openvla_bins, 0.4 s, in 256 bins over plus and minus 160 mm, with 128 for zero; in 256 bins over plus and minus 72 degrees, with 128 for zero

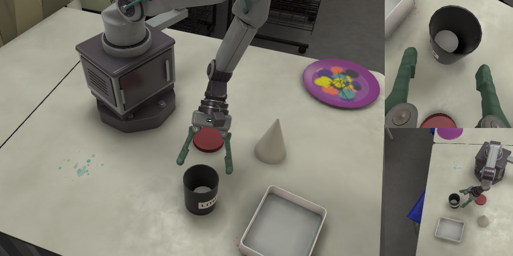R 29 85 876, -15 98 10, -98 -17 15, 100. Camera 782, 0 -67 -74

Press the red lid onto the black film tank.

135 74 179 131 128 126 255
